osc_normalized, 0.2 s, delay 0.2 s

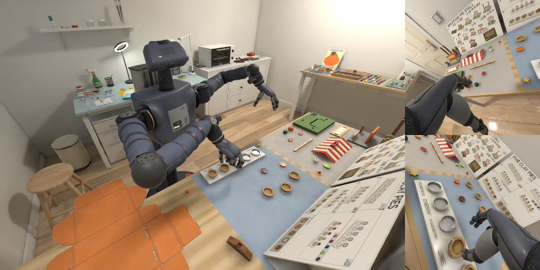R 426 7 71, 0 0 -100, 95 30 0, 60, tips 15 9 124, 24 84 126, 6 84 125, -10 41 64, -22 39 58. L 380 450 170, 0 0 -100, -98 -21 0, 96, tips 15 12 123, 21 -106 124, 4 -106 125, -13 -107 122, -28 -104 102. Base. Camera 701 -494 621, -54 62 -57, 76 64 -3

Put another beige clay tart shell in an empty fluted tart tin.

[0.287, 0.015, 0.001, -0.001, -0.008, 0.021, -0.25, 0.000, 0.000, 0.000, 0.000, 0.000, 0.000, 0.000, 0.000, 0.000, 0.000, 0.000, 0.000, 0.000, 0.000, 0.000, 0.000, 0.000, 0.000, 0.000, 0.000, 0.000, -1.00, 0.000, 0.000, 0.000, 0.000, 0.000, 0.000, 0.000, 0.000, 0.000, 0.000, 0.000, 0.000, 0.000, 0.000, 0.000, 0.000, 0.000, 0.000]
